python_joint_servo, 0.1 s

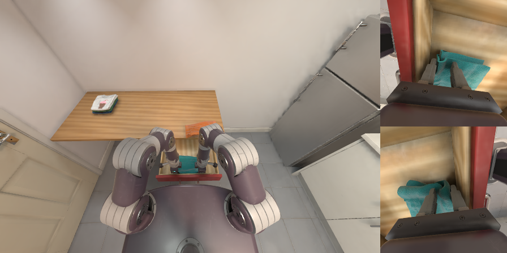R joints -22 55 53 72 -3 -1 -67, 340 -78 721, -1 0 -100, -100 -2 1, 36. L joints -17 48 68 61 2 3 -74, 340 104 721, -1 0 -100, 100 2 -1, 36. Torso joints 786. Base. Head 0 52. Camera 18 0 1655, 62 0 -79, 0 -100 0
right.servo_j([-0.379, 0.966, 0.928, 1.262, -0.048, -0.009, -1.164])
right.gripper.move(0.036)
left.servo_j([-0.294, 0.839, 1.191, 1.064, 0.034, 0.052, -1.295])
left.gripper.move(0.036)
torso.move(0.786)
base.move(0.000, 0.000, 0.000)
head.move(-0.001, 0.906)

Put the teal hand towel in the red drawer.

right.servo_j([-0.376, 0.976, 0.913, 1.267, -0.055, -0.009, -1.161])
left.servo_j([-0.292, 0.846, 1.186, 1.059, 0.031, 0.056, -1.293])
